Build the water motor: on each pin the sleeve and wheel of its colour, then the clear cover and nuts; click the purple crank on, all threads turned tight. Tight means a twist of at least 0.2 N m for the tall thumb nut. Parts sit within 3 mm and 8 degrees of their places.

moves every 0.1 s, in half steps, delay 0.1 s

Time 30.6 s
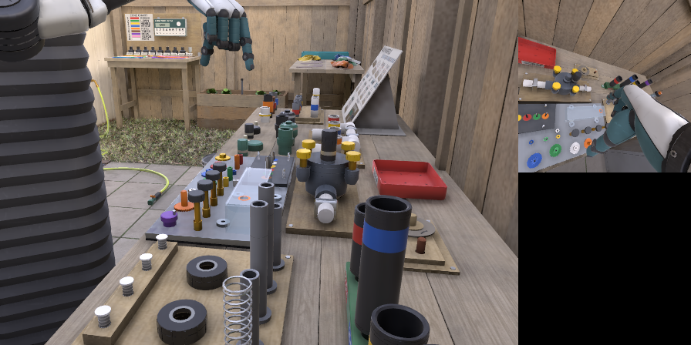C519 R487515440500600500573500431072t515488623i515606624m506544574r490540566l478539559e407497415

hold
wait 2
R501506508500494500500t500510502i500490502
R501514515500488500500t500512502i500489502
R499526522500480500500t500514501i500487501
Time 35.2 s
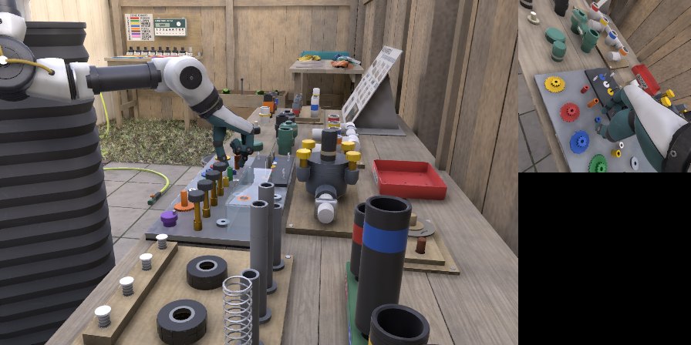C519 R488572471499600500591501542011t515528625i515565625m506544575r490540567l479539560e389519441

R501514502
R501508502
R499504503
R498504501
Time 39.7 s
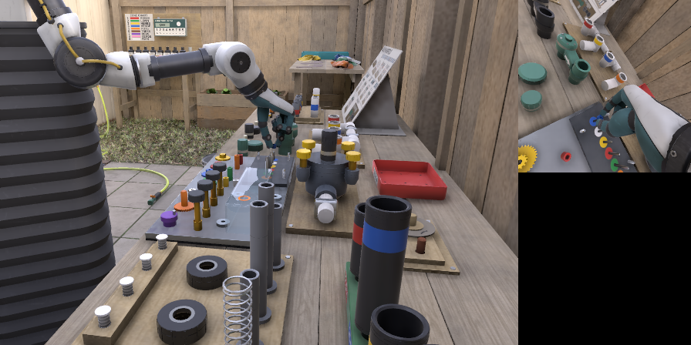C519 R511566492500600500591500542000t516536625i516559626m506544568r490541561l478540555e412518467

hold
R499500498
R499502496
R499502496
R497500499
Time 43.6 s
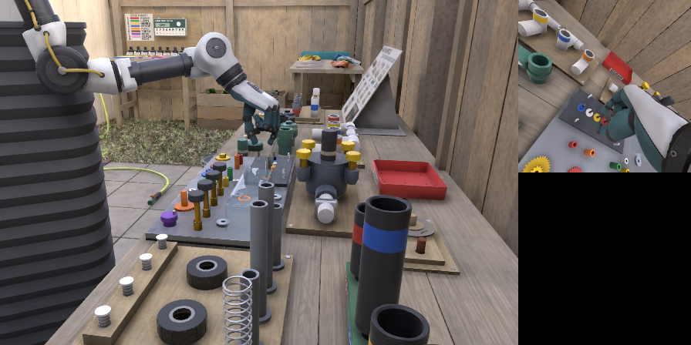C519 R503561482502600500598498479011t515529625i515565626m506544574r490541566l479539559e400522470

R474500445497574499500
R474502445497574499500
R475502447497576499500
R476504449498574501500
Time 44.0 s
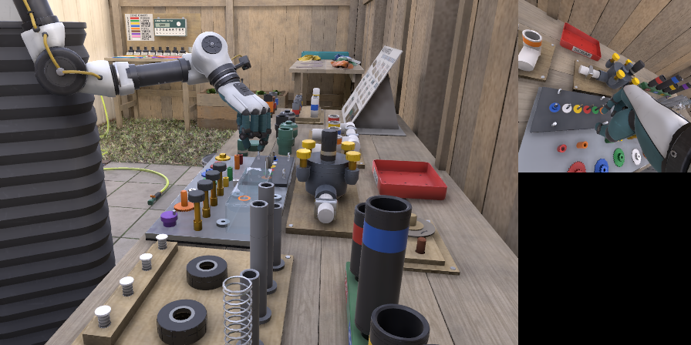C519 R498562471503600498576496435011t515529625i515565626m506544574r490541566l479539559e400522471

R476508451498574501500
R476510451498574501500
R477510453497570499500
R479512459497564499500
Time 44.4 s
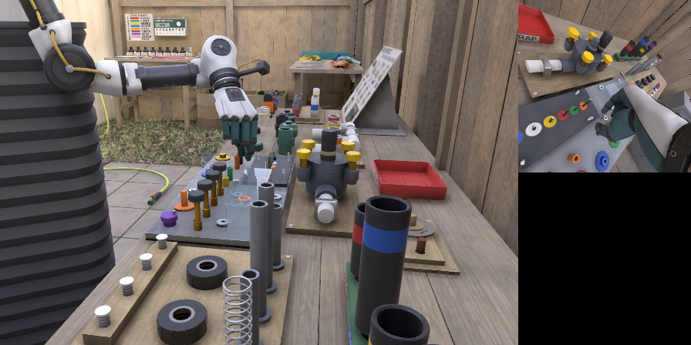C519 R494564461502600496535496406011t515529625i515565626m506544574r490541566l479539559e405521471

R480514467498554501500
R485516476498542501500
R490520482498528501500
R495518491498516501500
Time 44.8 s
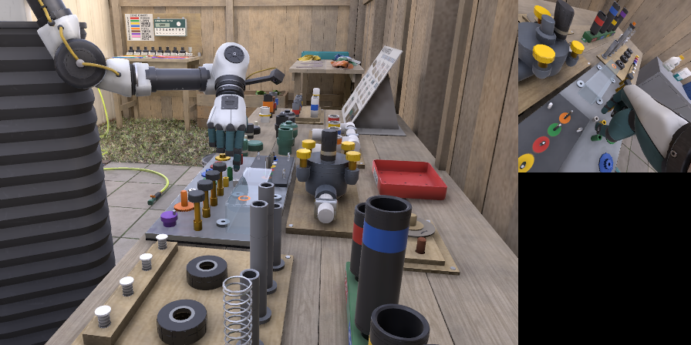C519 R490567453500600494498494400011t515529625i515565626m506544574r490541566l479539559e411519470

hold
hold
hold
hold
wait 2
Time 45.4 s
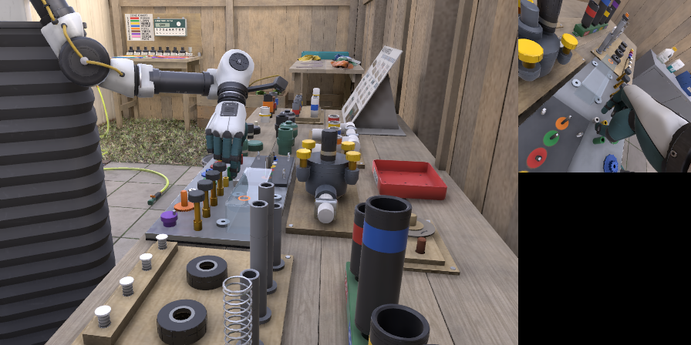C519 R490570452499600494491494401011t515529625i515565626m506544574r490541566l479539559e412518470

hold
R496506501
R496514501
R498518501
R500516500
R498514501
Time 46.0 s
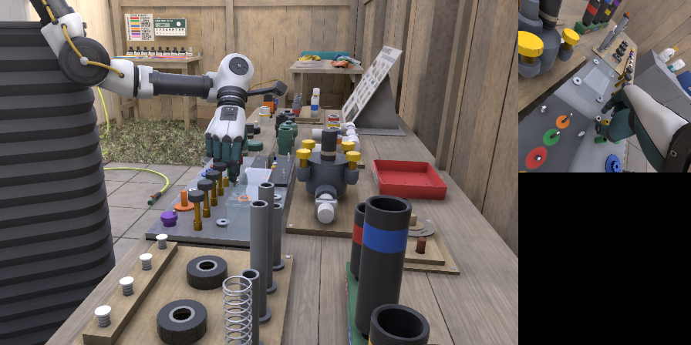C519 R489572452499600494491494401011t515529625i515565626m506544574r490541566l479539559e412518470

R498510501
R499504503
hold
R498498501
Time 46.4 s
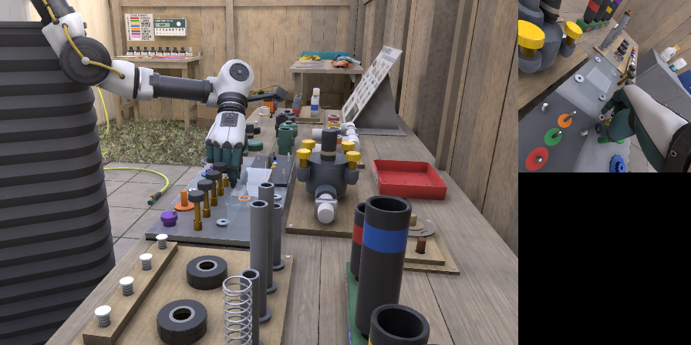C519 R489575452499600494491494401011t515529625i515565626m506544574r490541566l479539559e413518471

R498498501t500505500i501494500
hold
Rt500506500i501493500
Rt500506500i500493500
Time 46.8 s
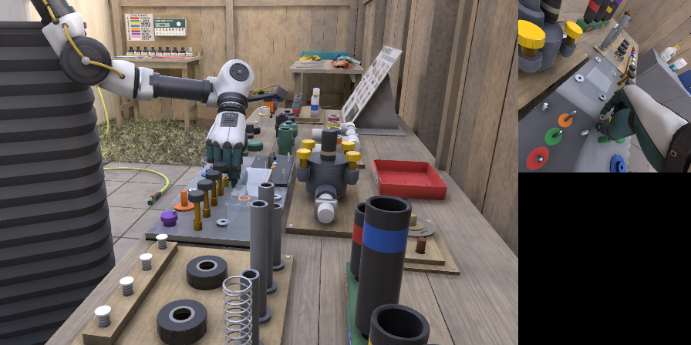C519 R490575452499600494491494401005t515532625i516560626m506544574r490541566l479539559e413518471

Rt500506500i500494500
Rt500503499i500496499
Rt500506497i501494497m500500499r500500499l500500499
Rt500506498m500500497r500500497l500500498
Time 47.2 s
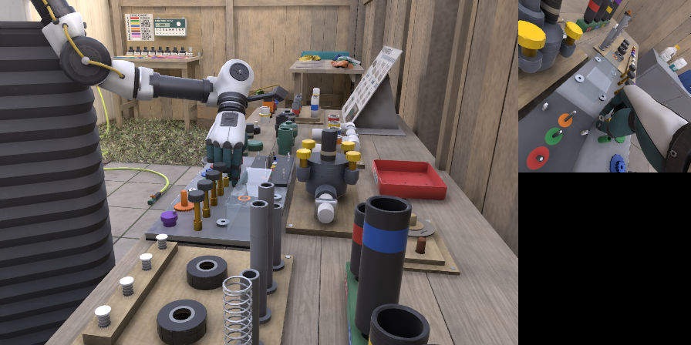C519 R490575452499600494491494401002t515533625i516557626m506544574r490541566l479539559e413518471

Ri501495498l501500497
Rm500500497r500500497
hold
Rm500500498r500501498l500501499
hold
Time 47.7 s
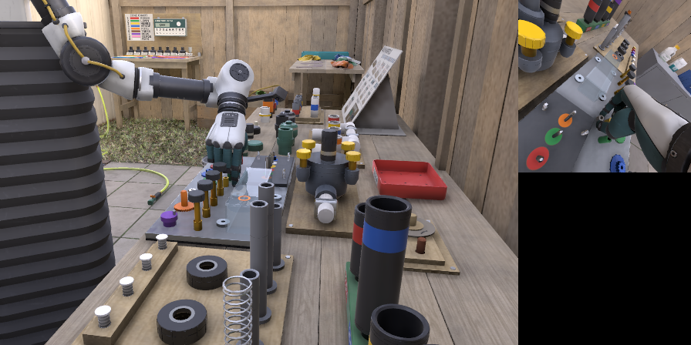C519 R490575452499600494491494401001t515534625i516556625m507544569r490541561l479540556e413518471

hold
R499478504500496500500
R503460509500490500500
R514450522500474500500
R524454538500458500500
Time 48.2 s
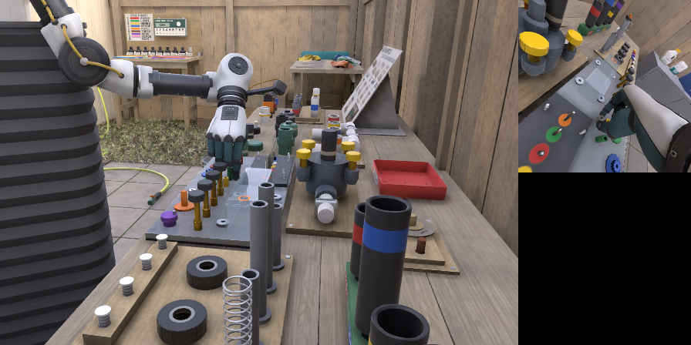C519 R490571453500600494495494400001t515534625i516556626m507544569r490541561l479540555e412518471

R533458552500444500500
R536464559500434500500
R536470566499428498500
R534478566499428498500
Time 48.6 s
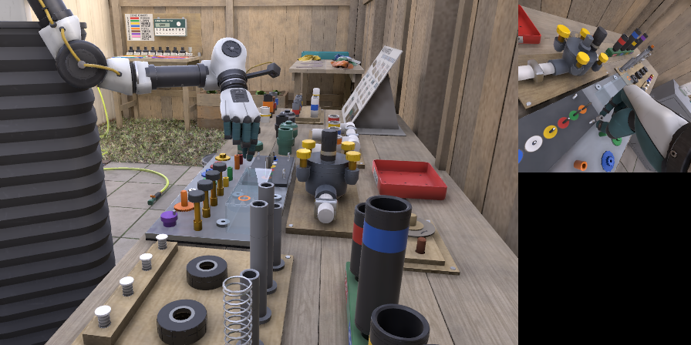C519 R497563463501600494534494406001t515534625i516556626m507544569r490541561l479540555e409519474

R534484566500428500500
R534488564500428500500
R533492563502432499500
R529496558501438497500
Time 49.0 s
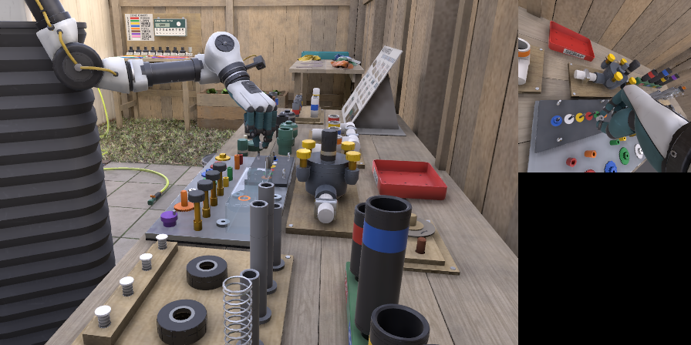C519 R504561476504600495574494433001t515534625i516556626m507544569r490541561l479540555e406520477

R526500548501446497500
R518504538500458500500
R511512524500474500500
R505520513500486500500
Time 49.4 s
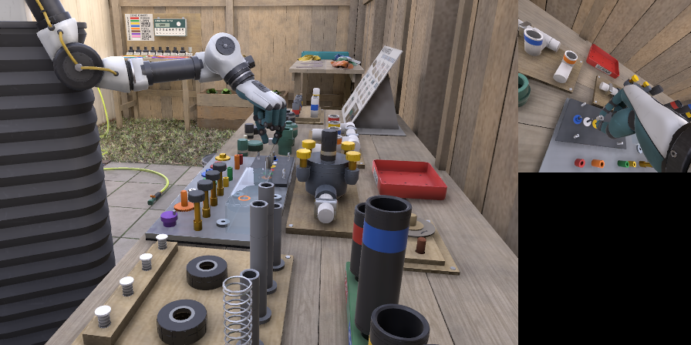C519 R509562485505600497592494461001t515534625i516556626m507544569r490541561l479540555e406520478

R499516504t502506498i501496499m500500499l500500499
hold
R498498501502500499500
hold
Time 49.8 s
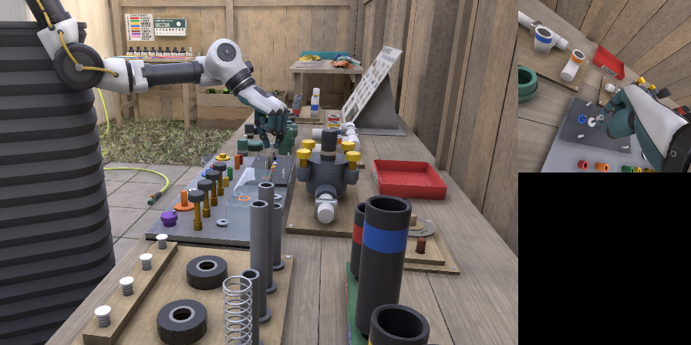C519 R510565486505600497593494465001t516535624i516557626m507544568r490541561l479540555e406520478

R498496501
hold
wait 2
R499500498t500504499i500494498
R498504494
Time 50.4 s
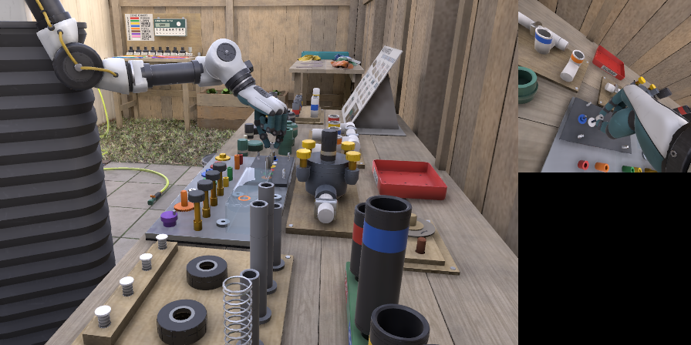C519 R510565486505600498593494465000t516535624i516557626m507544568r490541561l479540555e406520477

hold
R497500499
R499500503
R499502503
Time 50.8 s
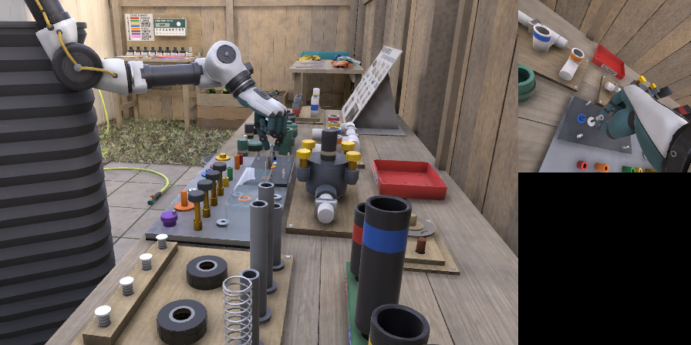C519 R510566485505600498593494465001t516535624i516557626m507544568r490541561l479540555e406520477

R499504503
R498506501
R498510501
R498514501
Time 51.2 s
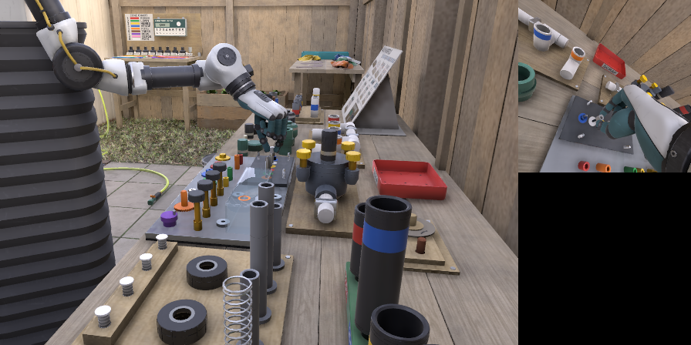C519 R510567485505600498593494465001t516535624i516557626m507544568r490541561l479540555e406520477

R498516501
R496516501
R496516501
R496514501
